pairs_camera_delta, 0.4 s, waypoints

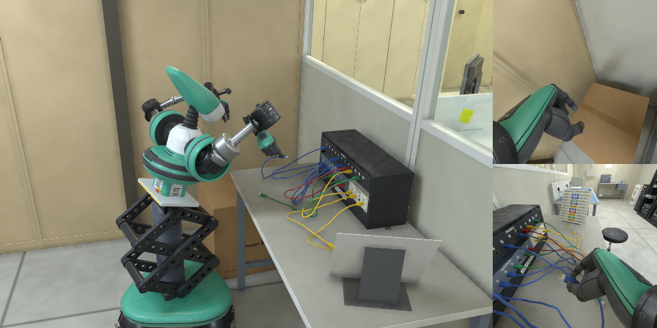R 157 -41 2114, 60 73 32, 4 37 -93, 1, tips 16 35 124, 16 58 125, 7 45 63, -10 43 56, -22 42 51. L -110 -249 2541, 21 92 34, -31 39 -87, 14, tips 15 -27 124, 15 -68 126, 6 -43 74, -10 -40 66, -21 -39 59. Base. Camera 1776, 0 -91 -41

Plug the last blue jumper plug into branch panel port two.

R: position x=+97 y=-28 z=+15 rotation rx=+0.0 ry=-9.2 rz=-7.1 grip=-1 thumb thumb_x=+2 thumb_y=+22 thumb_z=-9 index index_x=+4 index_y=-22 index_z=-10 middle middle_x=+0 middle_y=+0 middle_z=+0 ring ring_x=+0 ring_y=+0 ring_z=+0 little little_x=+1 little_y=-1 little_z=+1 | L: position x=+0 y=+0 z=+0 grip=+1 thumb thumb_x=+0 thumb_y=+0 thumb_z=+0 index index_x=+0 index_y=+0 index_z=+0 middle middle_x=+0 middle_y=+0 middle_z=+0 ring ring_x=+0 ring_y=+0 ring_z=+0 little little_x=+0 little_y=+0 little_z=+0
